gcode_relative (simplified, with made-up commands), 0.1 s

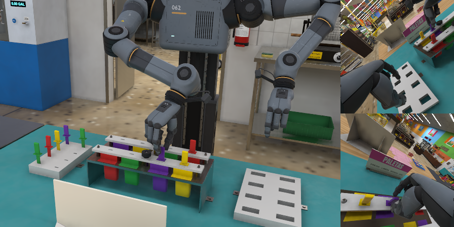R 635 24 166, 4 0 -100, 84 -55 4, 8, tips 17 29 123, 25 64 125, 6 43 75, -13 40 66. L 463 337 197, 1 0 -100, -100 8 -1, 26, tips 17 -17 123, 26 -76 125, 6 -43 74, -13 -40 67. Base. Camera 1538 260 622, -91 -22 -35, -25 97 4

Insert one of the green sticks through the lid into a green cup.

T1 G91 G1 X-4.0 Y-7.5 Z10.2 A0.0 B0.0 C0.0 S8.5
T2 G91 G1 X0.0 Y0.0 Z0.0 A0.0 B0.0 C0.0 S27.1
